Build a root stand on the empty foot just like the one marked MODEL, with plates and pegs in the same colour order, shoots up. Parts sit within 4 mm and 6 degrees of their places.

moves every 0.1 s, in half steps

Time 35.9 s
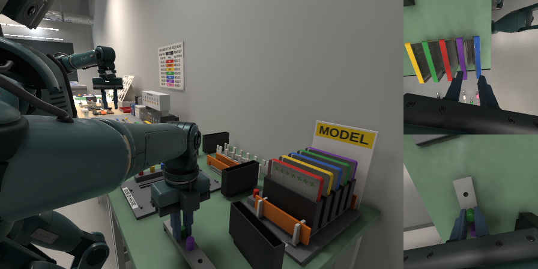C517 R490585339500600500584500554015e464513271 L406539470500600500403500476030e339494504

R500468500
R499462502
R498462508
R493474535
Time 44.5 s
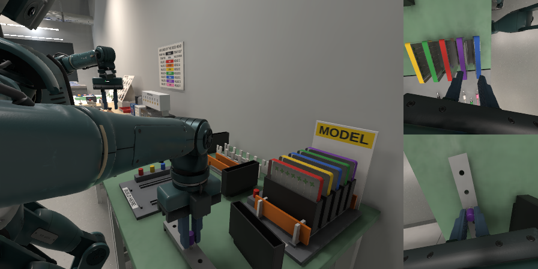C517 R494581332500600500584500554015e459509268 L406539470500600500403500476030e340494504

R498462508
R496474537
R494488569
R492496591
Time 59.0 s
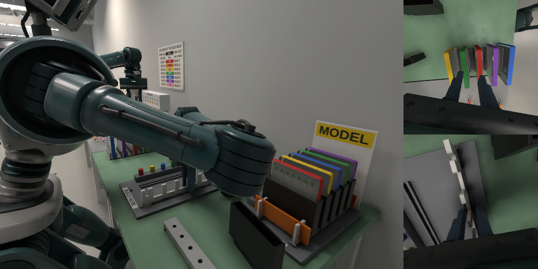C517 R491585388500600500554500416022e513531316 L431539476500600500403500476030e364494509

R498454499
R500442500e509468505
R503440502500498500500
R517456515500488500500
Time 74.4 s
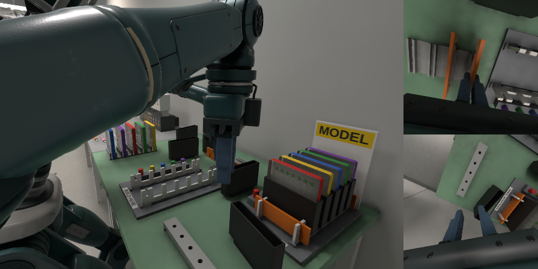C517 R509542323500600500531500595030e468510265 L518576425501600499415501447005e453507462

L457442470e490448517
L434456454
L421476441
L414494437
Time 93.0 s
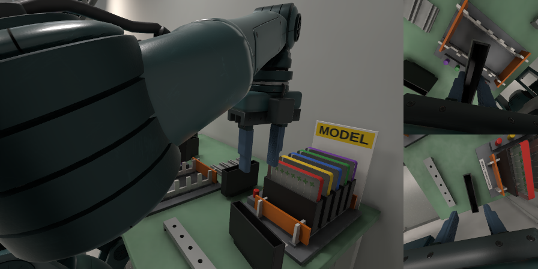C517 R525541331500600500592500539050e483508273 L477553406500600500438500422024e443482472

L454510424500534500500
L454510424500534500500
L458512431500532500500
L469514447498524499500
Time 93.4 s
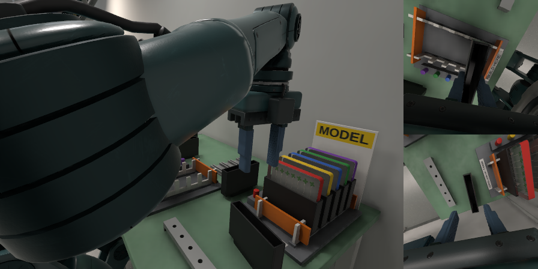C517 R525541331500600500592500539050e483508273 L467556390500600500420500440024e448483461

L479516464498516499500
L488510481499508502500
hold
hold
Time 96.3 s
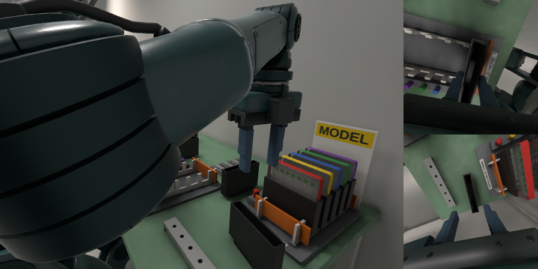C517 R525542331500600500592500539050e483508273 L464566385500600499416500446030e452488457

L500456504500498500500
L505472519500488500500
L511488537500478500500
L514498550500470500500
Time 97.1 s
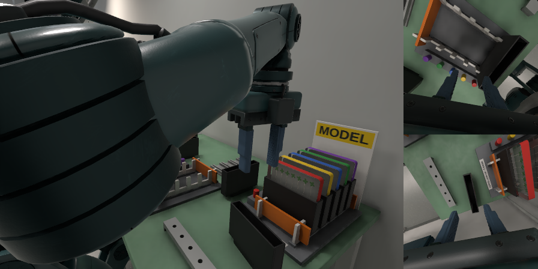C517 R525542331500600500592500539050e483509273 L469559402500600499439500420050e444483471

L515504560502466501500
L516504559502464501500
L516502559500464500500
L516502559500464500500
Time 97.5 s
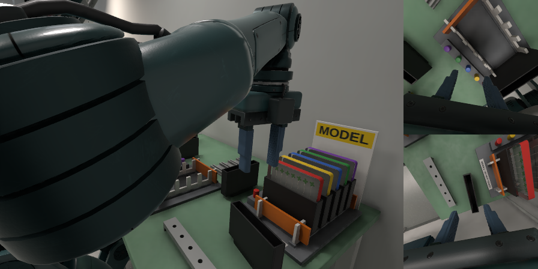C517 R525542331500600500592500539050e483509273 L472560415500600499463499407050e438483480

L516504559501464498500
L516504559501464498500
L516502559500466500500
L516502559500466500500
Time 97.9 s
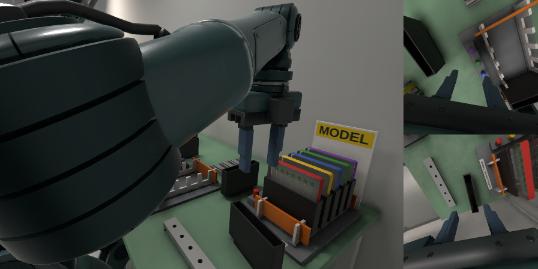C517 R525541331500600500592500539050e483509273 L476561428501600499489499401050e432484487

L515504560502464501500
L515504560502464501500
L516504559500464500500
L516504559500464500500e478498517
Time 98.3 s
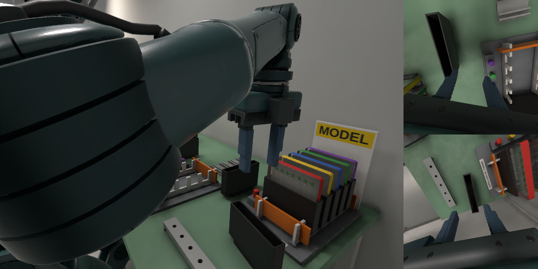C517 R525542331500600500592500539050e483509273 L480562441501600500517499401050e427485492

L516504559500466500500
L516504556501468498500
L515508553500468500500
L512510542500474500500
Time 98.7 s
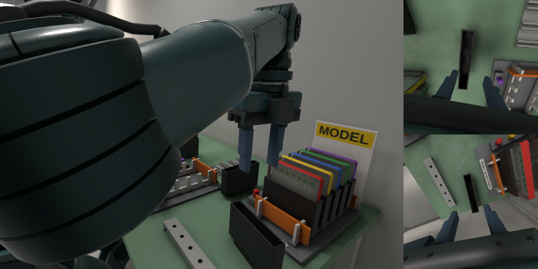C517 R525541331500600500592500539050e483509273 L483563454501600499541499409050e423485495

L508512530502482501500
L503508514
hold
hold
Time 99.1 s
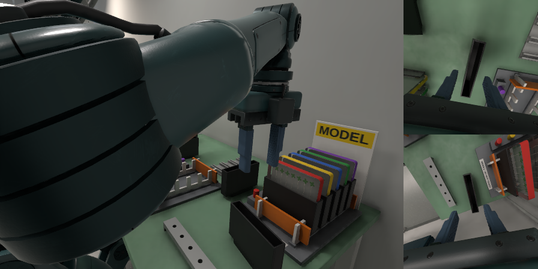C517 R525541331500600500592500539050e483509273 L484564458500600500548500413050e423486496

L500500500
hold
L500510500
L501528498
L504538498501500498500
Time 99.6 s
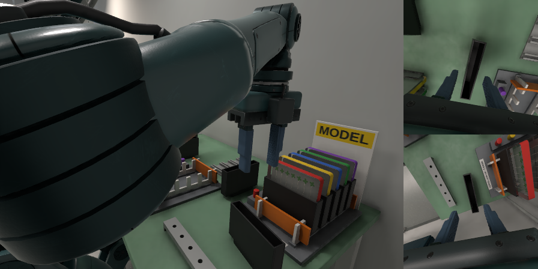C517 R525541331500600500592500539050e483509273 L484567458501600500548500412050e423488496

L503540499
L500530500500500500487
L500518500
L500508500
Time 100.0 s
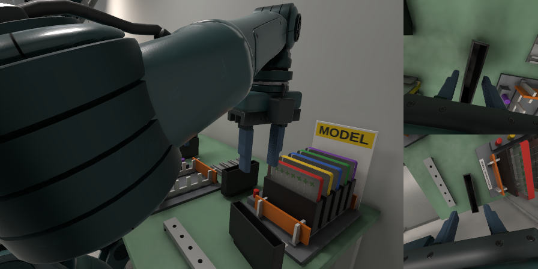C517 R525541331500600500592500539050e483509273 L485574458501600501548500412041e425491496

hold
hold
L500500500500500500463
hold
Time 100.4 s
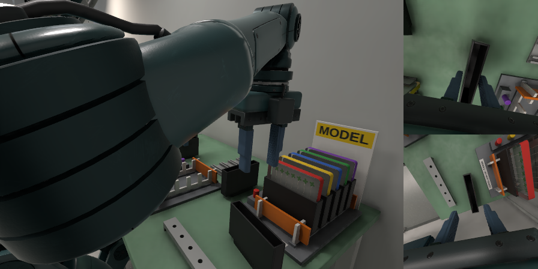C517 R525541331500600500592500539050e483509273 L485574458501600501548500412028e425491496

hold
hold
L500496500
L500484500
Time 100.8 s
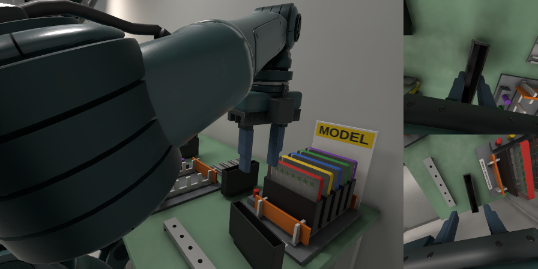C517 R525542331500600500592500539050e483509273 L485574458501600501548500412024e425491496

L500472500
L500462500
L499452497500502500500
L498438485498510499500
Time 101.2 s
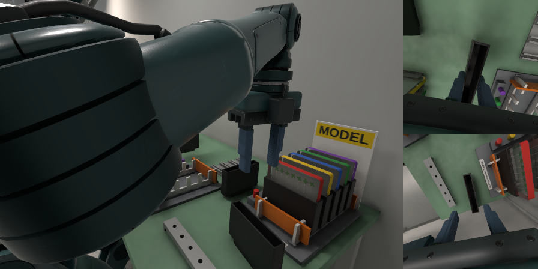C517 R525542331500600500592501539050e483509273 L484564457501600500547500412024e423487496

L495430469500520500500e494464490
L492448455500528500500e506468482
L491472445500534500500
L491490445500536500500
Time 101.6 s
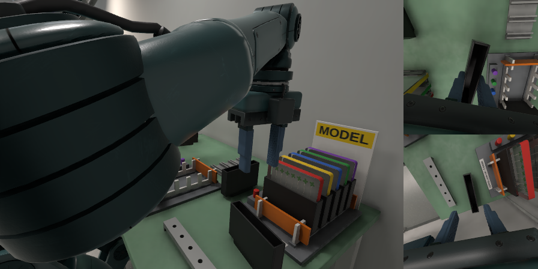C517 R525542331500600500592501539050e483508273 L483555447502600500526500403024e424481493

L492494444500536500500
L490498443499536502500
L492498444499536502500
L491498445500536500500
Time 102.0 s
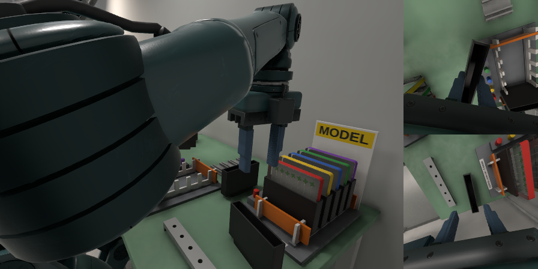C517 R525542331500600500592501539050e483508273 L480554435501600500499500400024e429481488

L489498444500536500500
L490498443498536499500
L492496444498536499500
L492496444500536500500
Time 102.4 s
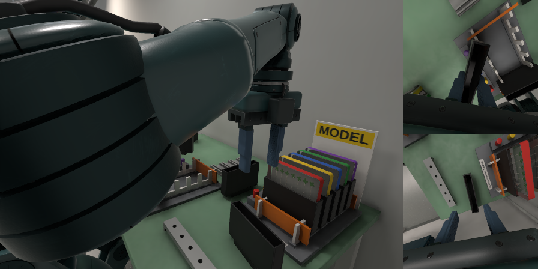C517 R525541331500600500592500539050e483508273 L478554422501600500471500404024e434481483

L491498445500536500500
L489498444500536500500
L489496444500536500500
L492496444500536500500
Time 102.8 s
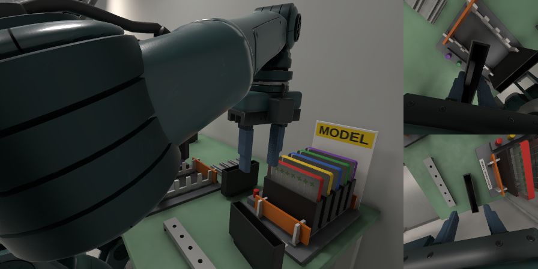C517 R525541331500600500592500539050e483508273 L476553410501600500446500416024e440482476

L492498444500536500500
L491498445500536500500
L491498445500536500500
L492504447499534502500
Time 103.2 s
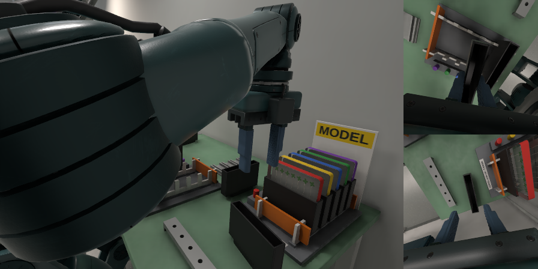C517 R525541331500600500592500539050e483508273 L474553398501600500425500434024e445483468

L492510451500532500500e519504460
L494522464498524499500
L495528476498514499500
L499520490
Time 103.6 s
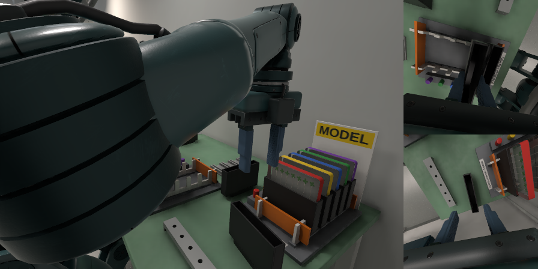C517 R525541331500600500592500539050e483509273 L472558390501600499416500446024e449485461

L499506497500502500500
L500500500
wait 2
L500502500
L500504500
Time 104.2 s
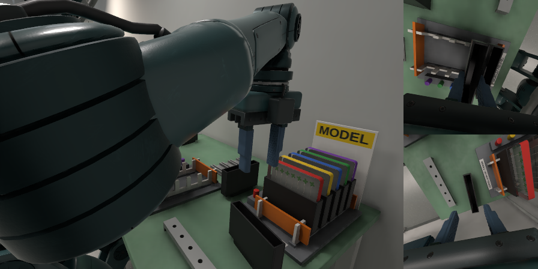C517 R525541331500600500592500539050e483509273 L472559390501600499415500447024e449485461

L499510502
L499514502
L500514500
L500512500
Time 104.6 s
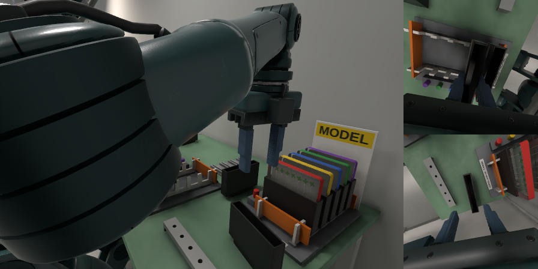C517 R525541331500600500592500539050e483509273 L472562390501600499415500447024e450487461

L500516500
L500520500
L500520500
L500518500
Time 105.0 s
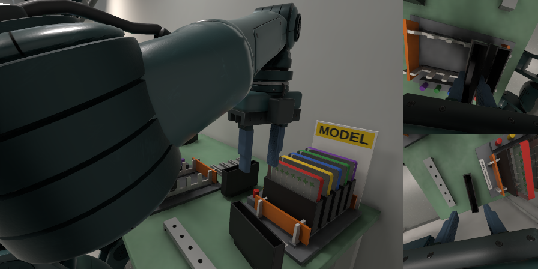C517 R525542331500600500592500539050e483509273 L472566391500600499415500447024e451489460

L500516500
L500512500
L500508500
hold
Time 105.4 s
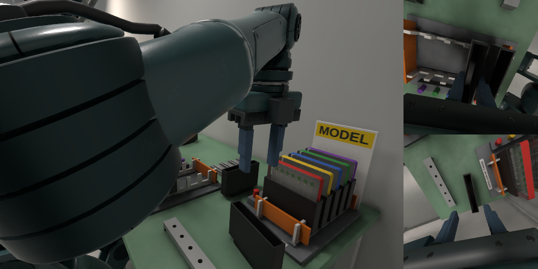C517 R525542331500600500592500539050e483509273 L472568391501600499415500447024e451490460

hold
L500498500
hold
L500502500
L500508500500500500514
L500506500500500500506
hold
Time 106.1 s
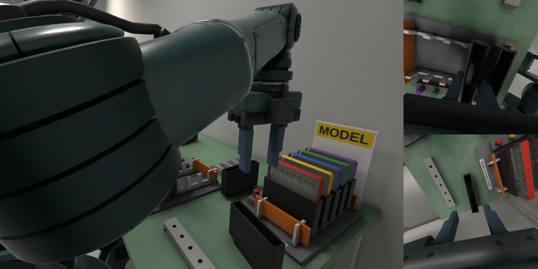C517 R525541331500600500592500539050e483509273 L472569390501600499415500447030e451491460

L500500500
R500502500 L500498500
R500516500 L500482500
R500534500 L500462500
R500554500 L499454502
